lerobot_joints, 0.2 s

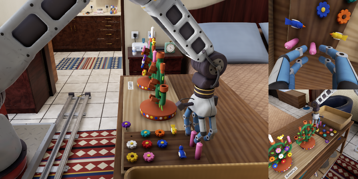R joints -14 43 93 0 44 -93, 883 145 71, 0 0 -100, -28 96 1, 31, tips 18 -24 147, 18 23 146, -18 23 146, -18 -23 146. Torso joints 386. Base. Camera 652 -433 512, 3 90 -42, 100 -4 -1
{"j1.pos": -13.6, "j2.pos": 43.5, "j3.pos": 92.7, "j4.pos": 0.5, "j5.pos": 43.9, "j6.pos": -93.0, "grip.pos": 25, "thumb_x.pos": 18.4, "thumb_y.pos": -23.7, "thumb_z.pos": 146.6, "index_x.pos": 18.4, "index_y.pos": 23.3, "index_z.pos": 146.3, "middle_x.pos": -18.4, "middle_y.pos": 23.3, "middle_z.pos": 146.3, "ring_x.pos": -18.4, "ring_y.pos": -23.3, "ring_z.pos": 146.3, "t1.pos": 385.9, "forward.pos": 0.0, "left.pos": 0.0, "turn_left.pos": 0.0}

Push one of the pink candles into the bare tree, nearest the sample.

{"j1.pos": -13.6, "j2.pos": 43.5, "j3.pos": 92.7, "j4.pos": 0.4, "j5.pos": 43.9, "j6.pos": -93.0, "grip.pos": 24, "thumb_x.pos": 18.4, "thumb_y.pos": -21.7, "thumb_z.pos": 146.7, "index_x.pos": 18.4, "index_y.pos": 22.0, "index_z.pos": 146.3, "middle_x.pos": -18.4, "middle_y.pos": 22.0, "middle_z.pos": 146.3, "ring_x.pos": -18.4, "ring_y.pos": -22.0, "ring_z.pos": 146.3, "t1.pos": 385.9, "forward.pos": 0.1, "left.pos": 0.1, "turn_left.pos": 0.0}
